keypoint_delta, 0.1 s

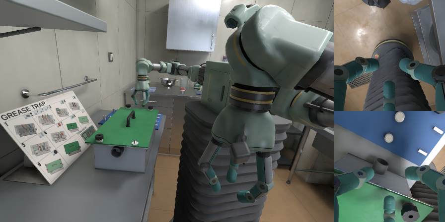R -142 313 1048, 1 100 0, 99 -1 -11, 50, tips 0 -33 146, 29 17 146, -28 16 146. L 130 216 247, 0 100 0, -100 0 -6, 34, tips 0 25 147, 21 -13 146, -22 -13 147. Base. Camera 492, 2 32 95, 100 -7 0

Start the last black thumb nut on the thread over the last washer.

R525540563506500474493500527t500500500i500499500m500499500 L500500500495500499504500500t500501500i500500500m499500500 B500500500
